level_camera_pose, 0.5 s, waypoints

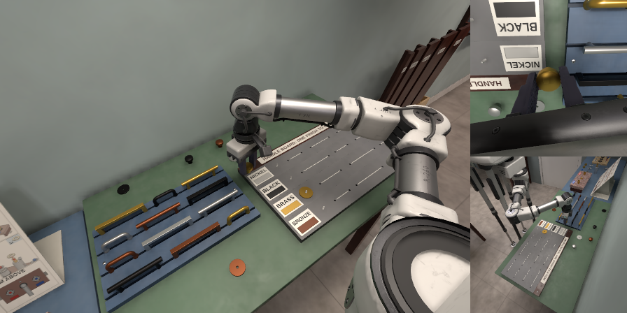R -4 512 457, -2 100 0, -71 -1 -70, 30. Base. Camera 613, -6 71 70, 100 8 0
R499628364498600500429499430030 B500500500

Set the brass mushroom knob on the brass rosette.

R534630354499600500431500427000
